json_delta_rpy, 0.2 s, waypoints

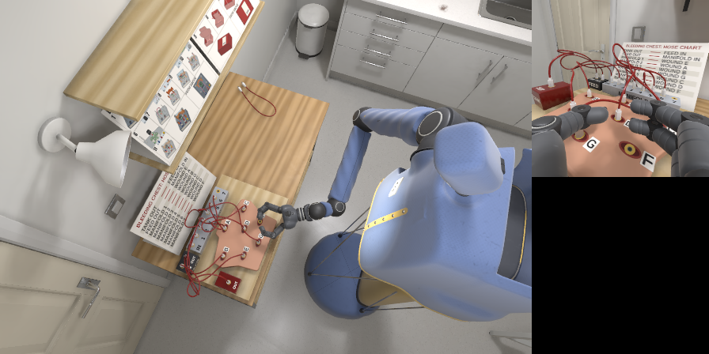R 570 86 931, 85 50 -16, 50 -86 1, 30, tips 0 -29 158, 15 23 160, -15 24 160. Base. Camera 389 439 2438, 14 -35 -93, -93 -37 0

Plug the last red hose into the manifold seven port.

{"arm": {"position": {"x": -45.4, "y": -29.6, "z": 18.4}, "rotation": {"roll": 0.2, "pitch": -0.3, "yaw": -0.1}, "grip": 0.17, "thumb": {"thumb_x": 0.0, "thumb_y": 3.6, "thumb_z": 0.2}, "index": {"index_x": 0.0, "index_y": -0.3, "index_z": -0.1}, "middle": {"middle_x": 0.0, "middle_y": -0.1, "middle_z": 0.0}}, "base": {"forward": 0.2, "left": 0.0, "turn_left": 0.0}}
